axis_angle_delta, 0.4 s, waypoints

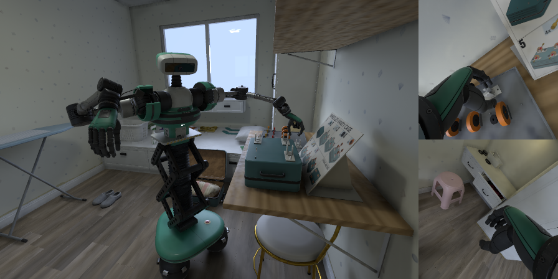R 422 -490 1116, 1 1 -100, 82 -57 0, 42, tips 15 18 125, 21 75 125, 4 76 125, -12 76 122, -28 78 109. L 503 542 966, 0 -1 -100, -78 -62 1, 35, tips 15 -22 125, 24 -72 125, 6 -72 125, -10 -40 66, -22 -39 60. Base. Camera 1100 -640 1336, -74 60 -30, 64 77 -4

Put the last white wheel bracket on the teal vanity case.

right position: 0.0 0.1 -0.1; rotation: -0.40 0.18 0.90 0.6; gripper: 4.2; thumb: 0.0 0.0 -0.1; index: 0.0 0.0 0.0; middle: 0.0 0.0 0.1; ring: 0.0 0.0 0.0; little: 0.0 0.0 0.0
left position: 0.4 5.4 -1.7; rotation: -0.08 -0.04 1.00 0.5; gripper: 3.5; thumb: 0.0 0.0 0.0; index: 0.0 0.0 0.0; middle: 0.0 0.0 0.0; little: 0.0 0.0 0.0
base: 0.0 0.0 0.0
